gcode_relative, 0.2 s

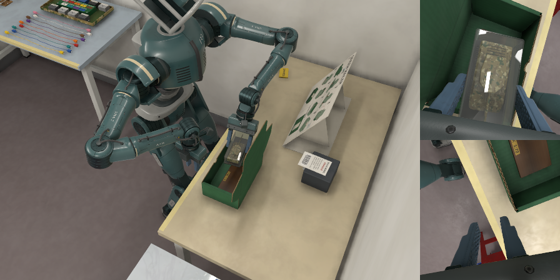R 310 -251 148, 0 0 -100, 100 0 0, 30. L 392 -73 142, 8 -44 -89, -96 -27 5, 67. Base. Camera 944 -893 1361, -42 49 -77, 79 61 -4

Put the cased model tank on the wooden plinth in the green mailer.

T2 G91 G1 X15.5 Y-40.2 Z-19.2 A-0.1 B-0.3 C-5.3 S61.2
